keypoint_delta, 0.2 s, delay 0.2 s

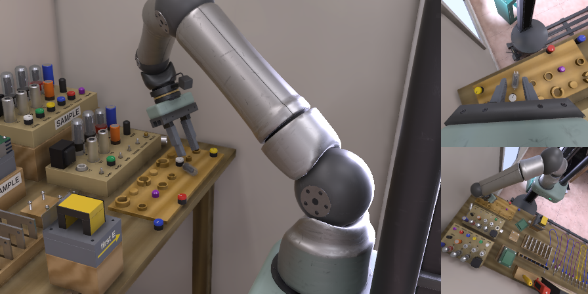R -60 589 1177, 38 88 -30, -66 3 -75, 33. Camera 660, 1 44 90, 100 -3 0

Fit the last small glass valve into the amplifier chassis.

R492524509514487481514484481
